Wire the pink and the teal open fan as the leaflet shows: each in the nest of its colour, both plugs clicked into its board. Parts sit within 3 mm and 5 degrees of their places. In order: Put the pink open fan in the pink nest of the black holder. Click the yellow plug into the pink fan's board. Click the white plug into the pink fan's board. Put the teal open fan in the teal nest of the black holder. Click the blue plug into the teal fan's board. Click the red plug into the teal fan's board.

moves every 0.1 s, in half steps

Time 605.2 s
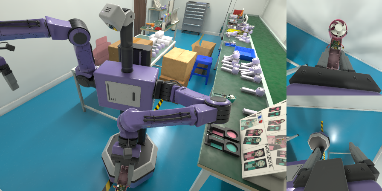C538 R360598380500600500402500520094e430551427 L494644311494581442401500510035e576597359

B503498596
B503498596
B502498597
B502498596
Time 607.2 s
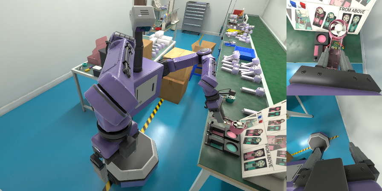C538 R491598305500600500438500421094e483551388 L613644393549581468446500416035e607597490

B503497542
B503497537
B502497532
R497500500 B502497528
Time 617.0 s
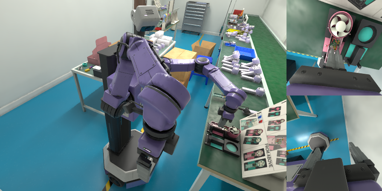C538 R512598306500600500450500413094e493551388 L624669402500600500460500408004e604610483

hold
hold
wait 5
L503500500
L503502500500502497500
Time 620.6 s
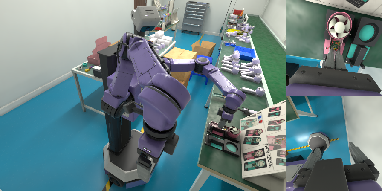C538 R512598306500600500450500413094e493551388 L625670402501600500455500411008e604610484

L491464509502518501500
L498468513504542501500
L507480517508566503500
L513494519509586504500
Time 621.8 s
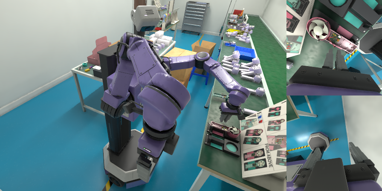C538 R512598306500600500450500413094e493551388 L631665410504599511402502517013e602601483

L513520506508562503503
L508522503503538502500
L504516501502518501495
L502508501500506500500
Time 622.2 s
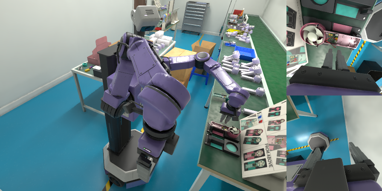C538 R512598306500600500450500413094e493551388 L633668411506599512410500544011e602602483

hold
hold
hold
hold
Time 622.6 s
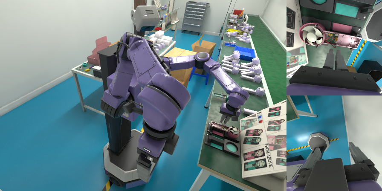C538 R512598306500600500450500413094e493551388 L633669411506599512411500545011e602602483

hold
hold
hold
hold
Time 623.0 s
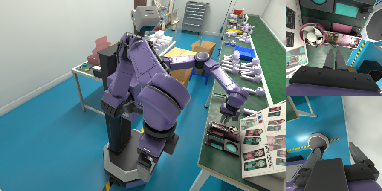C538 R512598306500600500450500413094e493551388 L633669411506599512411500545011e602602483

hold
hold
hold
hold
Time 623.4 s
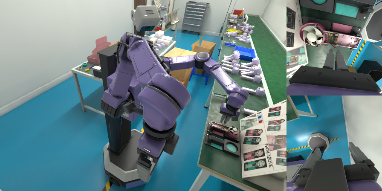C538 R512598306500600500450500413094e493551388 L633669411506599512411500545011e602602483

hold
hold
L498506496
L495512494
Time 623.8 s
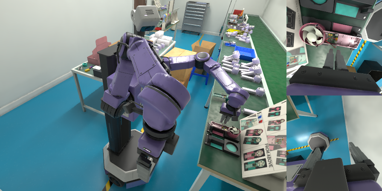C538 R512598306500600500450500413094e493551388 L633669411506599512411500545011e602602483

L495514494
L498510496
hold
L500502500
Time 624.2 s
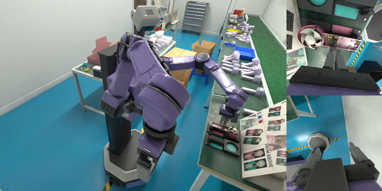C538 R512598306500600500450500413094e493551388 L632671410506599512411500545011e603603482

hold
L500500500500500500489
L500500500
hold
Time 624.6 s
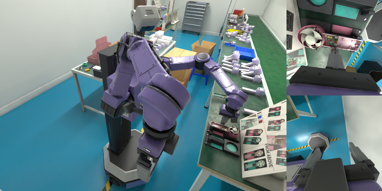C538 R512598306500600500450500413094e493551388 L632671410506599512411500545002e603603482

hold
hold
hold
L501494498
L501488498
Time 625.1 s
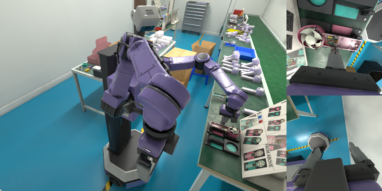C538 R512598306500600500450500413094e493551388 L632671410506599512411500545002e603603482

L502484497
L502484497
L500490490
L495494487
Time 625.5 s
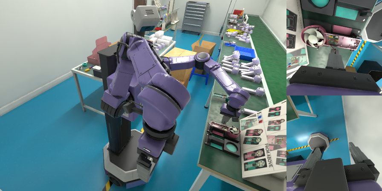C538 R512598306500600500450500413094e493551388 L632668409506599512411500545002e602602481

L492498484500498500500
L492500487
hold
hold
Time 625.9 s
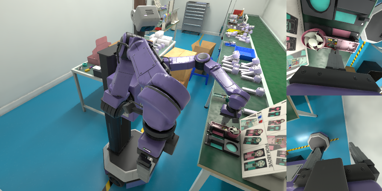C538 R512598306500600500450500413094e493551388 L631668407506599512410500544002e602602479

hold
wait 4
L499498494504500498500
L497498490508500496500
L495500489
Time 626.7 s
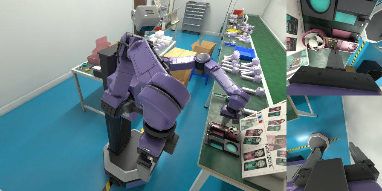C538 R512598306500600500450500413094e493551388 L631668406507599515410500544002e602602478

L497502493
L500504497503500500500
L502506501
L500508500
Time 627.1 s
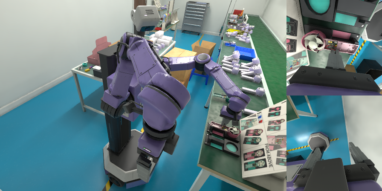C538 R512598306500600500450500413094e493551388 L631669406508598516410500544002e601601476

L500508500
L500508500
L500506500
L500508500
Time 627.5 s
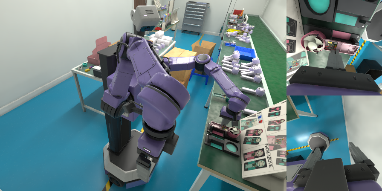C538 R511598306500600500450500413094e493551388 L631670406508598516410500544002e601602476

hold
L500508500
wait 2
L500502500
L500496500
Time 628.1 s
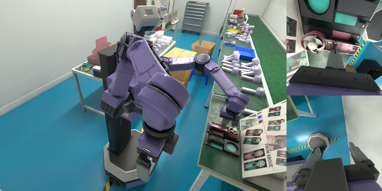C538 R511598306500600500450500413094e493551388 L631670406508598516410500544002e601602476

L500494500
hold
hold
hold
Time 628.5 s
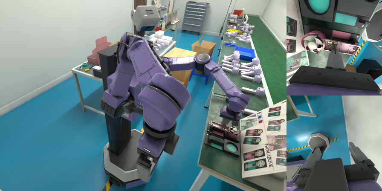C538 R512598306500600500450500413094e493551388 L631669406508598517410500544002e601602475

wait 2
L500502500
L500504500500500500514
L500504500500500500506
L502502501
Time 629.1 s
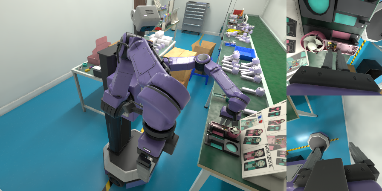C538 R511598306500600500450500413094e493551388 L630669406508598516410500544016e601602475

L504500505
L504494508
L506476516496498499500
L509458526489492502509
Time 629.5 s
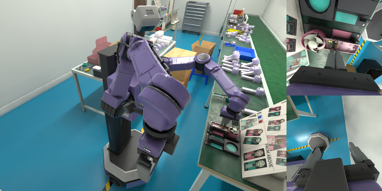C538 R512598306500600500450500413094e493551388 L631669407508598516410500544006e601601477

L513452548471476509500e513502600
L518454572454460517509
L523462592438446518500
L525464603434440514509
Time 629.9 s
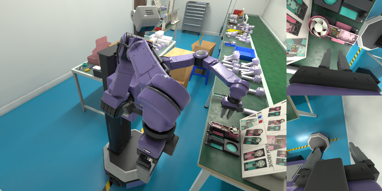C538 R512599306500600500450500413094e493551388 L634661416500600496404501527024e603603496

L526468609433436509500
L528468610434432503510
L530474614438430498500
L532478618443426494511
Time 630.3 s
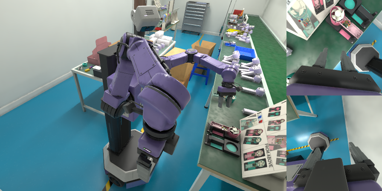C538 R512598306500600500450500413094e493551388 L639656434506592461401502489043e595612529

L536486623449424489500
L537492629457420484506
L539500633465416483500
L539506635474412484500
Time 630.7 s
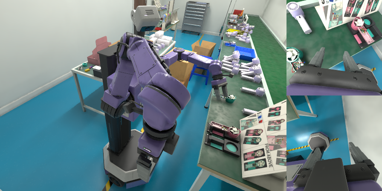C538 R512598306500600500450500413094e493551388 L645655454534578447415501447060e576619551

L541516639484410488500
L542524638493410493500
L537528624498420499500
L532528601503434502500
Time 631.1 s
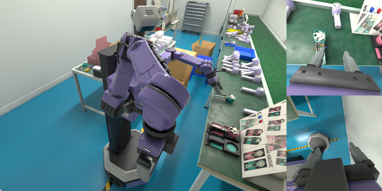C538 R511598306500600500450500413094e493551388 L651658476560572465450499413060e563623558

L522520567502456504500
L512514538503474502500
L506506516502488501500
hold
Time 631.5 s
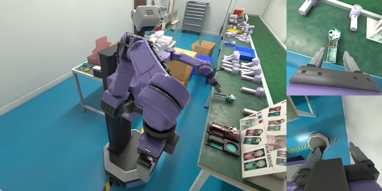C538 R512598306500600500450500413094e493551388 L654660485565573478468500405060e562623559

hold
hold
hold
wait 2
L506518499500498500495
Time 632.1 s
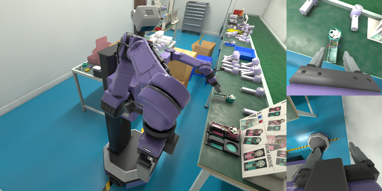C538 R512598306500600500450500413094e493551388 L654660485565573479469500405060e562623559

L513536499500498500491
L518552498
L518556498500498500500
L514552498
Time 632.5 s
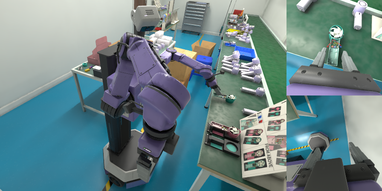C538 R512598306500600500450500413094e493551388 L657668485565573480470500405051e564623558

L511544498
L510530497
L507518497500500500503
L504508498
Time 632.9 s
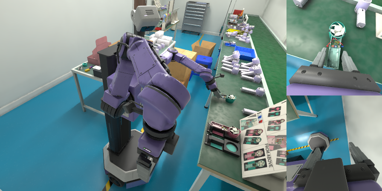C538 R512598306500600500450500413094e493551388 L659673484565573480470500404051e566623557

hold
hold
L500500500500500500503
L500500500500500500460
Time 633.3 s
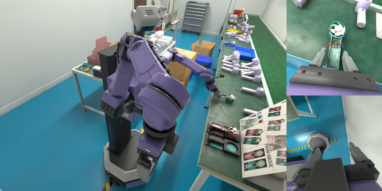C538 R512598306500600500450500413094e493551388 L659673484565573480471500404039e567623557

L500500500500500500460
L500500500500500500490
L500500500500500500490
L500500500500500500490
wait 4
L500476500
L498450499
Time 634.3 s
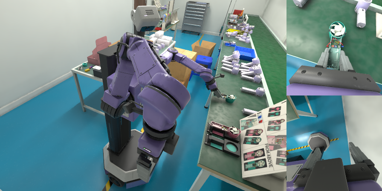C538 R512598306500600500450500413094e493551388 L659672484565573480470500404035e567623557

L498416496
L494400488
L480408459500502500500
L464428423500504500500
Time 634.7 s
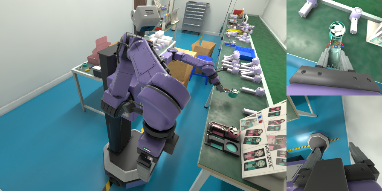C538 R512598306500600500450500413094e493551388 L657657481565573479470500405035e567622557

L450456394
L441474375500506500500
L437488370500506500500
L437492367500508500500
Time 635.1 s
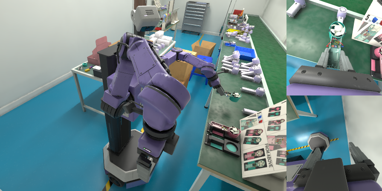C538 R512598306500600500450500413094e493551388 L648653462565573478468500405035e576619551

L437494367e581482430
L437494367500506500500e582482418
L437498367500506500500e581486410
L437500367500508500500
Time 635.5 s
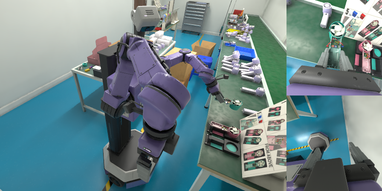C538 R512598306500600500450500413094e493551388 L637652440564573476465500406035e589616538

L436502369498508499500
L436500369498508499500
L436502369
L435502366500506500500
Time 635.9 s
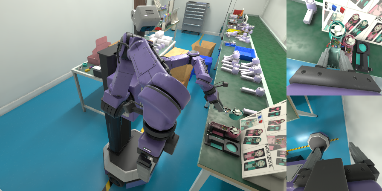C538 R512598306500600500450500413094e493551388 L627653419563573474461500408035e600612520

L435504366500506500500
L437506367500508500500
L437508370
L440510374497506500500e505502369
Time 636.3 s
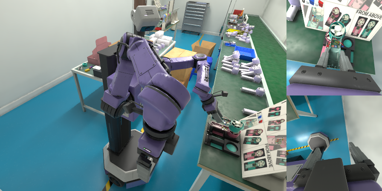C538 R512598306500600500450500413094e493551388 L617654398562573472458501409035e605609497

L445508388497506500500
L454508409497506500500
L471504440
L485502470
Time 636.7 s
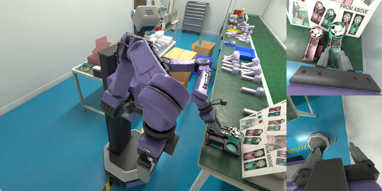C538 R512599306500600500450500413094e493551388 L609655383561573470456500410035e604610480

L495500489500502500500
L500500497
hold
hold
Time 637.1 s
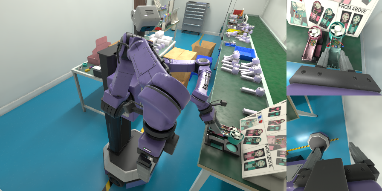C538 R512598306500600500450500413094e493551388 L609655382561573470455500410035e603610478

hold
hold
hold
L506516499
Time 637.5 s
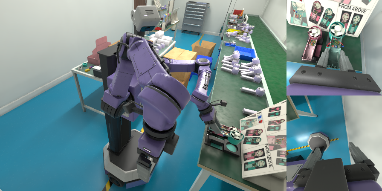C538 R512598306500600500450500413094e493551388 L609655382561573470455500411035e603610478

L511532495
L516550494500498500500
L517556493
L512554494
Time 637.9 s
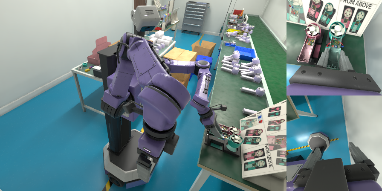C538 R512598306500600500450500413094e493551388 L612663381561573470456500410035e604613477

L507548497
L501542498
L500536500
L500526500
